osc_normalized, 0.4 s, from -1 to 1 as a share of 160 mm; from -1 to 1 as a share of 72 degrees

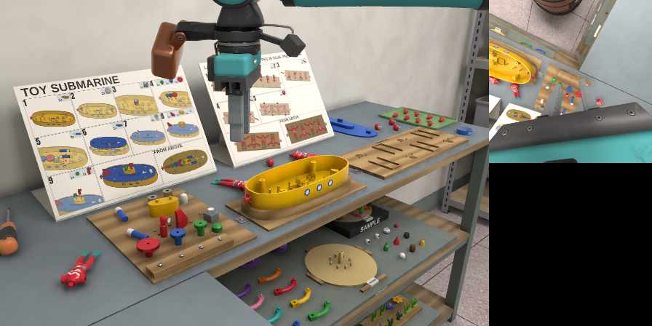R 617 201 248, 0 0 -100, -34 94 0, 32. Base. Camera 255 755 460, 50 -78 -38, -84 -54 -1

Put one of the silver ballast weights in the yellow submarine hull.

[0.455, -0.203, -0.283, 0.005, -0.001, 0.209, 0.42, 0.000, 0.000, 0.000]
